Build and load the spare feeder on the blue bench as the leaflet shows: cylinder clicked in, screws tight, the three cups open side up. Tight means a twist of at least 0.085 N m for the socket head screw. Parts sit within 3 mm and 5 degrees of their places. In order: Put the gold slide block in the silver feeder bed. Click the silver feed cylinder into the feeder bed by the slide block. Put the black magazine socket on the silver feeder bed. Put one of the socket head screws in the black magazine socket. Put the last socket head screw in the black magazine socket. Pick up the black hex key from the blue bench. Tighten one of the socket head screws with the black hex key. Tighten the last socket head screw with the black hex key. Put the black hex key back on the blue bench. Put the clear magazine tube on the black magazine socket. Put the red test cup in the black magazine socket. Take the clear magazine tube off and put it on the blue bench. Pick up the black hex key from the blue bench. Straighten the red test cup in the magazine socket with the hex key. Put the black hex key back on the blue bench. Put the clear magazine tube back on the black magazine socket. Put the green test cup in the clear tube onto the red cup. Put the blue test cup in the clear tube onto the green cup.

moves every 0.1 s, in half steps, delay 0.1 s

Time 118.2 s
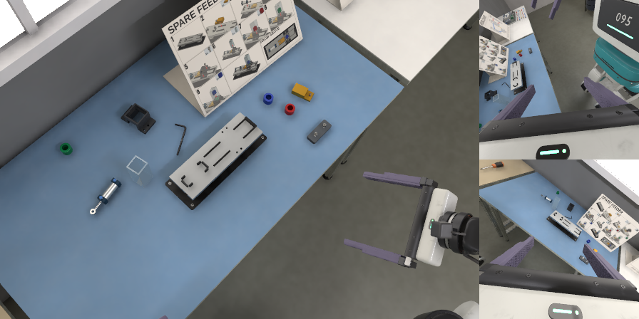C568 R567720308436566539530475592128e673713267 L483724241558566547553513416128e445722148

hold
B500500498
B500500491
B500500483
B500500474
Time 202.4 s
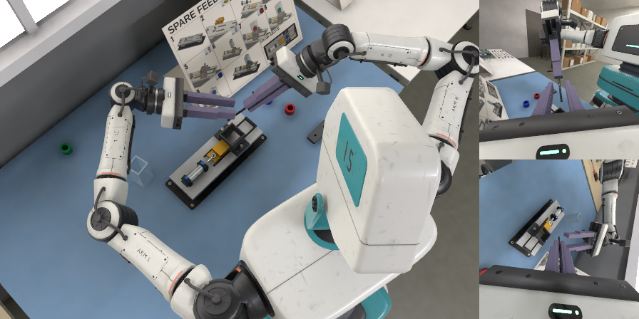C568 R515749382431570479427432513004e635718394 L503751380598518501505475403029e441741305

R523498506506494489500 L432526453
R504502506511488481500 L451540431e463514433
R486506508514486473500 L470540427
R482508508515486471500 L480532439
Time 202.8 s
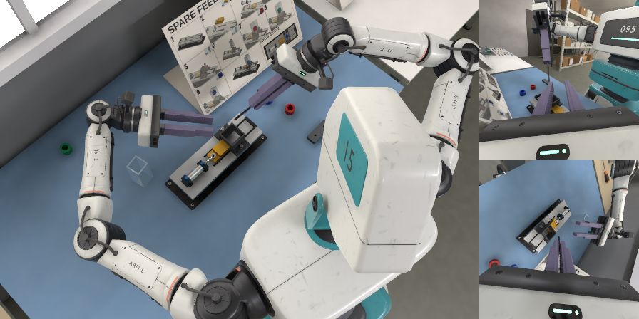C568 R516750383443580479418442503004e628714397 L491758367598518501506475403029e434744291

R484510509515486471500 L489520462
R484508509516486474500 L495508483
R483506511516486474500
R483506511516486474500
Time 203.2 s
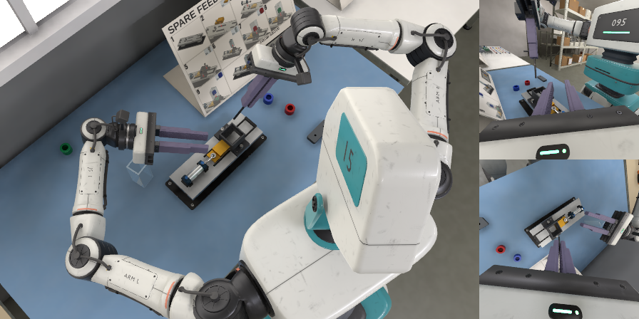C568 R513752385463592484409461487004e610708400 L490761362598517501505475403029e432745287

R483506511514486473500
R483506511514486473500
R483506511516486474500
R483506511516486474500
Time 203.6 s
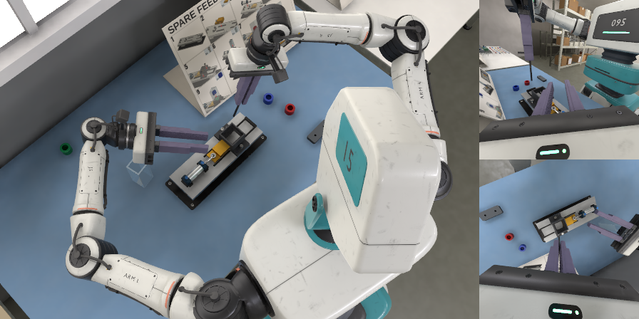C568 R509753388485598492405483473004e592702399 L490760362598518501505475403029e432745287

R486512510515486476500
R488526508511488481500
R492540505506494489500
R497546503503498497500
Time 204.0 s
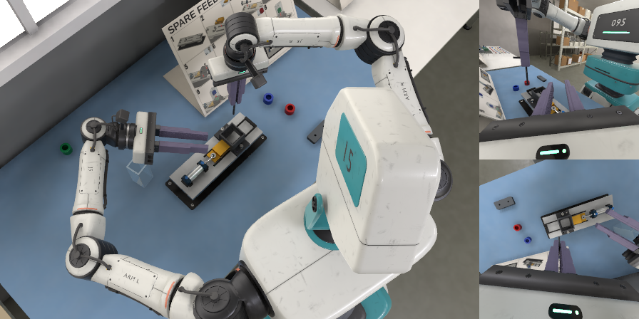C568 R506758389500600499406500465004e580701396 L490760362598518501505475403029e432745287

R500538500502488501500
R500516500500468500500
R503506499500466500500
R505508493500482500500
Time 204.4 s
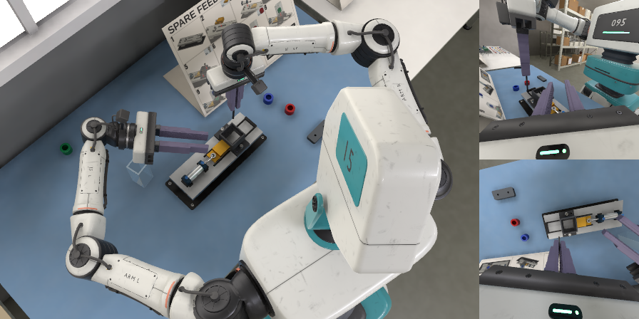C568 R506764389500600500414500449004e581704397 L490760362598518501505475403029e432745287

R505510491
R503508492e504496500
R501506496
hold
